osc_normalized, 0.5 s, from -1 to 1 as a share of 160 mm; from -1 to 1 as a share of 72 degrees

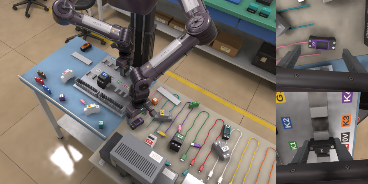R 230 40 840, 0 0 -100, -98 20 0, 53. L 507 238 873, 0 0 -100, 88 -47 0, 91. Base. Camera 1033 426 1813, -57 -21 -80, -40 92 4

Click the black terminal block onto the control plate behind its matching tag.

[-0.001, -0.002, 0.000, -0.001, 0.002, 0.000, -0.26, 0.000, -0.002, -0.266, 0.000, 0.000, 0.000, -0.66, 0.000, 0.000, 0.000]
